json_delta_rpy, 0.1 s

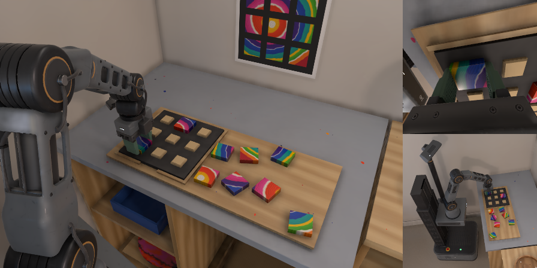R 416 194 38, 0 0 -100, 99 15 0, 49. Base. Camera 23 -393 636, 57 51 -65, 63 -77 -5

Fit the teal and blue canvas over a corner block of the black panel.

{"arm": {"grip": 0.69}}
